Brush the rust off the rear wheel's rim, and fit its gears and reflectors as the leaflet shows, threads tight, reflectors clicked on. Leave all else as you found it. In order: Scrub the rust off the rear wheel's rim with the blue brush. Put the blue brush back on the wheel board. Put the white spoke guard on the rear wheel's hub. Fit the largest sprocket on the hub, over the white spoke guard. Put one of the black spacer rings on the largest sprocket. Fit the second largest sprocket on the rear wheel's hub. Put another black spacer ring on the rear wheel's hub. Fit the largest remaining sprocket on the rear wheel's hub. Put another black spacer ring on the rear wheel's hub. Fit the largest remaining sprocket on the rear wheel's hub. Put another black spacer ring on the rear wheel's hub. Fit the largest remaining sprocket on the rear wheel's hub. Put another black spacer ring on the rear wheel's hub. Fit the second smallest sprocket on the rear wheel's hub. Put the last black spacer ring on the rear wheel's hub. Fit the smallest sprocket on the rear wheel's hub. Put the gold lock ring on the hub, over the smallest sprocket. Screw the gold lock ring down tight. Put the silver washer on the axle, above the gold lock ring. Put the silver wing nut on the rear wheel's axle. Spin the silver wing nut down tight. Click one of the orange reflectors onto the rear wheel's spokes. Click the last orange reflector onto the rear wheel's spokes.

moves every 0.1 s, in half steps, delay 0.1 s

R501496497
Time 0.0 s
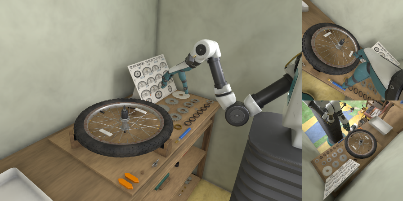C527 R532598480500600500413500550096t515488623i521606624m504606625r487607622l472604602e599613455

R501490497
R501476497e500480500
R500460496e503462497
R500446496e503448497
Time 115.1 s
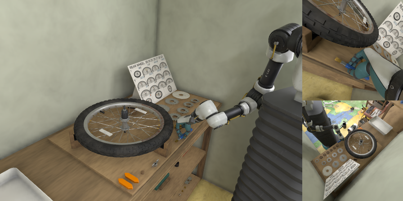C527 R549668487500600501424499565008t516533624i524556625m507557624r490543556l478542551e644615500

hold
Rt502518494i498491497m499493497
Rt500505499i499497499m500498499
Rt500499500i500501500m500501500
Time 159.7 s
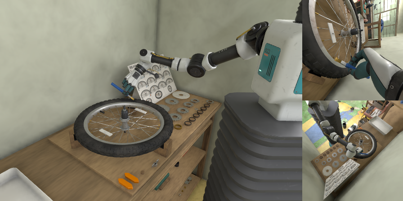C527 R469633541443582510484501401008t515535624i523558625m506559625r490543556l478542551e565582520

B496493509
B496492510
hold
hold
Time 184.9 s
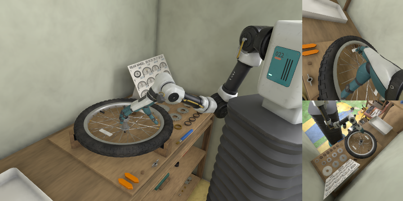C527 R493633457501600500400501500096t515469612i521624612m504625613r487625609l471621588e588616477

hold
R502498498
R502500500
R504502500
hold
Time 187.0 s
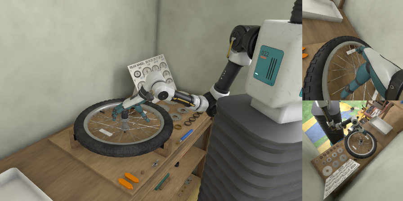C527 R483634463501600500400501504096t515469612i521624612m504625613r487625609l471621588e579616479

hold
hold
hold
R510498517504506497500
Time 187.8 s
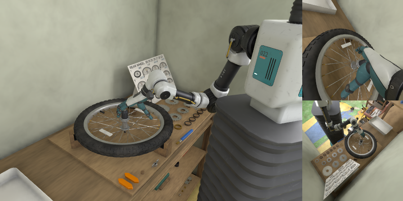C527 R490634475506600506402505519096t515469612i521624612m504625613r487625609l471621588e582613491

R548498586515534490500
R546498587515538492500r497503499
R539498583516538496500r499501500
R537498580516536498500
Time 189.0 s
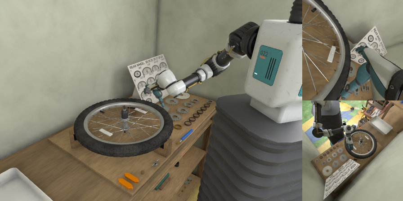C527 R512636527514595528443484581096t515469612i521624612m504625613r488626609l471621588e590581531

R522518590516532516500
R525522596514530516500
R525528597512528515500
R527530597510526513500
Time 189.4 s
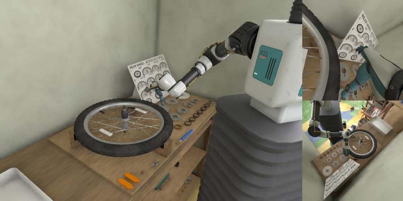C527 R517641548510593535465470589096t515469612i521624612m504625613r488626609l471621588e588568538

R533532596508524511500
R537530594503522508500
R541530595501522506500
R545530593499520504500
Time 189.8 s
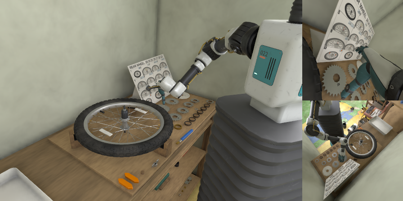C527 R525649569510593536482466592096t515469612i521624612m504625613r488626609l471621588e587562540

R551530592496520503500
R556526589494520503500
R560524587490520503500
R562522584488520504500
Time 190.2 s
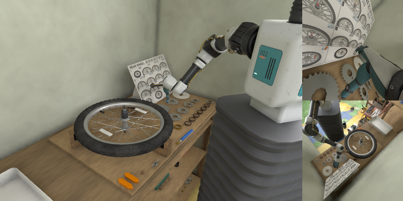C527 R537656588513595529497471596096t515469612i521624612m504625613r488626609l471621588e588559541

R566520582486520504500
R571516579485518506500
R575514579483518510500
R575508577482516515500
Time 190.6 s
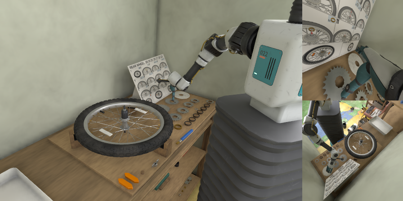C527 R551661606511598516512483598096t515469612i521624612m504625613r488626609l471621588e591559541

R572504569482512517500
R556498555486506514500
R539496535489504512500
R518494516
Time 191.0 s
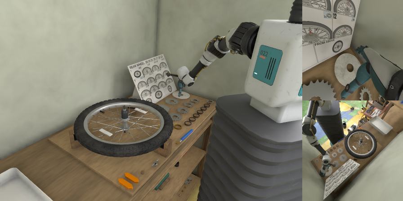C527 R563663618502600504519496598096t515469612i521624612m504625613r488626609l471621588e594562541

hold
hold
hold
hold
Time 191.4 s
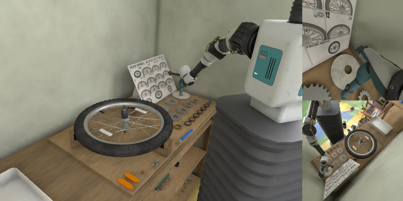C527 R564663619501600504519496598096t515469612i521624612m504625613r488626609l471621588e595562540

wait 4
R499490492
R499488492
hold
hold
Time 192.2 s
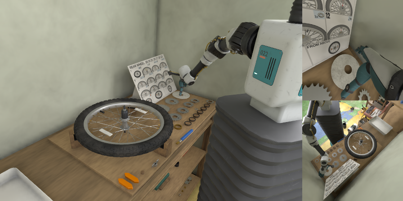C527 R563662619501600504519496598096t515469612i521624612m504625613r488626609l471621588e594561541

R499496494
R499506494
R499516492
R499520492
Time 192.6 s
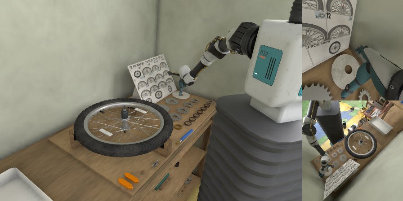C527 R563664619501600504519496598096t515469612i521624612m504625613r488626609l471621588e595565539

R499520494
R499516494
R499512494
R501504494
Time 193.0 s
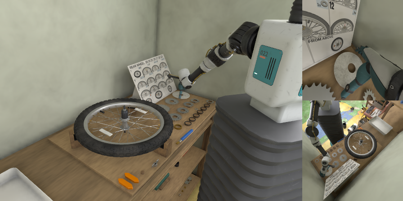C527 R563669618501600503519496598096t515469612i521624612m504625613r488626609l471621588e594574536

R501498494
hold
Rt500504503i500495505m500495505r500494505l501496504
Rt500510507i500489509m500489509r500488509l501491509
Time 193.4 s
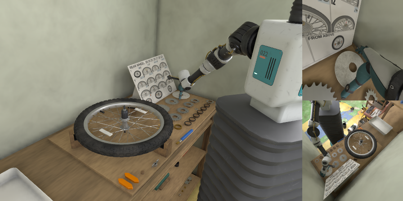C527 R563670618501600504519496598096t515469612i521624612m504625613r488626609l471621588e594575535

Rt500512508i500487509m500488509r500488509l501491508
Rt500509505i500491505r500494504l501490508
Rt500501501m500499500r500493504l500493506
Rt500499498i499493503m500498499
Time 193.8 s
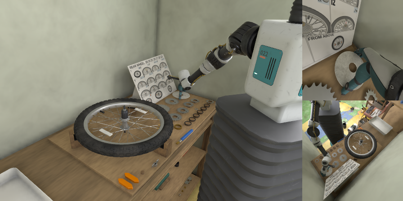C527 R563670618501600504519496598096t515475617i522616619m504616621r488614618l472610598e594575535

Ri499494502m500499499
Rt500506502i499491504m500495502r500498501l500496502
Ri500493504m500495503
hold
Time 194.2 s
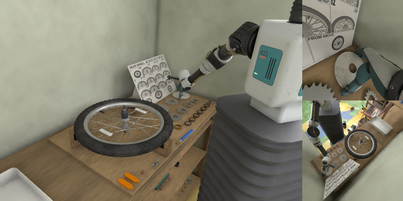C527 R563670618501600504519496598096t516475616i521614620m504614621r487611620l472602603e594575535

Rt498504501r500497501
hold
Rt496503500m501494501r501497501
R501488496
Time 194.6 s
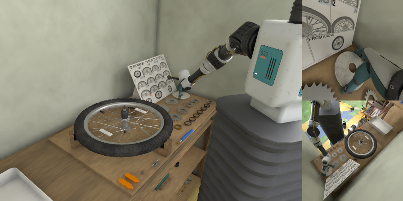C527 R563670618501600504519496598096t517477617i522615620m503615622r487612620l473600605e594575535

R501480496
R501470496
R499464492500502500500t501502501i499492503m500496502r500497501l500502499
R486462474499508494500i500498500r499500500l499508495
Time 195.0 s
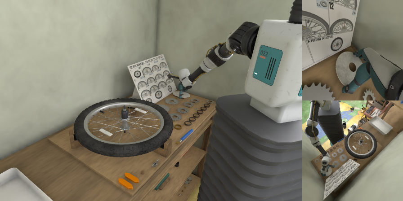C527 R563666619501600504520496598096t513480617i521608624m504609623r488609621l473600605e595567539

R473466451500514488500t501502502
R458472429502518482500t500503503i500505498m500501500r500502499
R446476414503516479500
R435474410506512481500i500502499
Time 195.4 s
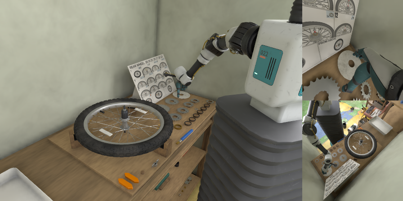C527 R557661608511599505529493595096t515482620i521608623m504609624r487610620l472604602e587556542

R434472414506506485500t501502501l500501499
R437470426505502491500
R464478458503500496500l500501499
R490488485l500502499
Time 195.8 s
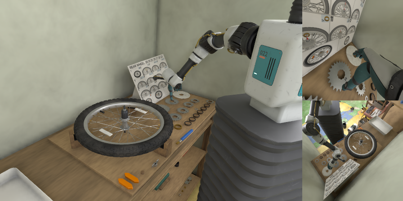C527 R545657593519598508532486594096t515484621i521608622m504609624r488610620l473602603e581555542

hold
hold
R502494514t499492496i500513492m500511493r500510493l499513491
R504496532500498502500t503484490i500515489m500516489r500514490l498516487
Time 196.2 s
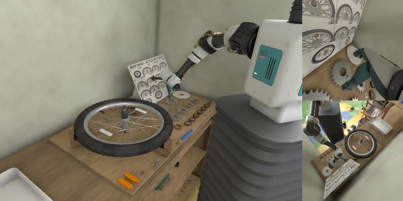C527 R544657593520598509532485594096t516484621i521609622m504610624r488610620l473605602e582557541

R515500550499496504500t500486491i500513491
R527504563497494506500t499492494i500506495r500508494
R547508564497496510500t498498498l499503497
R564510558498498514500
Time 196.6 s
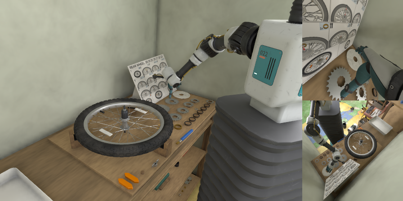C527 R548659604516598507529488595096t516469612i521624612m504625613r488625610l471620589e586561541

R569508551496498517500l500501499
R562506544494496519500
R547502536496494515500
R528496527499494510500
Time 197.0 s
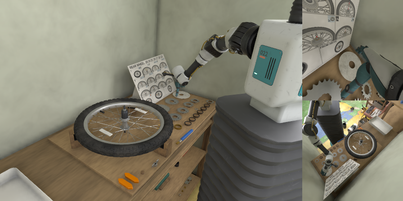C527 R561662616504600503528496596096t515469612i521624612m504625613r488626609l471621588e592561541

R512494511
hold
hold
hold
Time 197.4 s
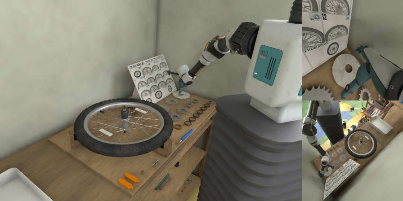C527 R563662619501600503526497596096t515469612i521624612m504625613r488626609l471621588e593561541

hold
hold
R499494496
hold
hold
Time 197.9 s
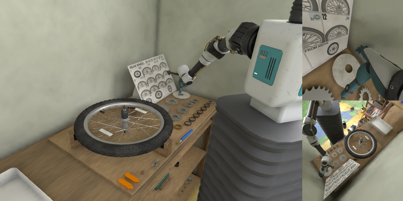C527 R563662619501600503526496596096t515469612i521624612m504625613r488626609l471621588e593562540

hold
R502504498
R504518501
R504524499
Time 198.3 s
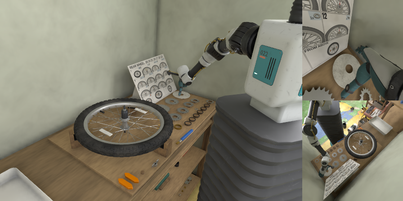C527 R564665620501600503526497596096t515469612i521624611m504625613r488626609l471621588e594567539

R502522498
R501518496
R501514492
R501504492
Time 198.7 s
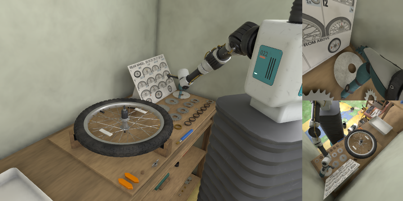C527 R564670620501600503526497596096t515469612i521624611m504625613r488626609l471621588e591577534

hold
hold
R499494494t500504503i500496504m500494505r500494505l501494506
Rt500511507i500490508m500488509r500488509l501489510
Rt500512507i500489508m500487508r500488509l501489510
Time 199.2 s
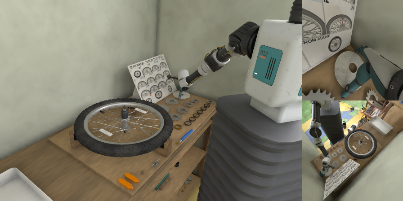C527 R564671620501600503526496596096t515471613i521622613m504622616r488623611l471618591e591578533

Ri500488507m500494504r500492505l501495504
Rt500499500i500498501m500499500r500495503l500497502
Rt500500499i500498500r500498501
Rm500499499
